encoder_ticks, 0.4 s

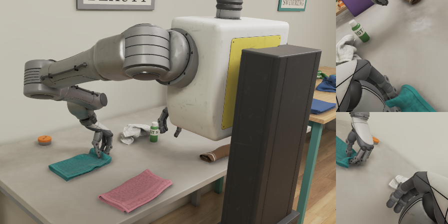R joints 2 57 -38 134 18 -59 50, 469 -257 107, 2 11 -99, 97 24 5, 44, tips 14 21 134, 25 81 135, 6 81 135, -11 81 132. L joints 68 25 -90 78 95 -43 -30, 606 -17 20, -8 16 -98, -1 99 16, 4, tips 17 -43 132, 25 -63 135, 6 -64 135, -12 -60 132. Torso joints 826. Base. Camera -531 801 667, 66 -69 -31, -70 -71 7
2075,2694,1618,3570,2252,1372,2619,44,14,21,134,25,81,135,6,81,135,-11,81,132,2823,2336,1025,2932,3123,1564,1710,4,17,-43,132,25,-63,135,6,-64,135,-12,-60,132,826,0,0,2048

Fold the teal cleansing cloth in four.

2075,2694,1619,3570,2252,1373,2619,44,14,21,134,25,80,135,6,81,135,-11,80,132,2824,2384,1038,2989,3138,1591,1705,0,18,-59,126,23,-53,132,7,-58,133,-12,-58,131,826,0,0,2048
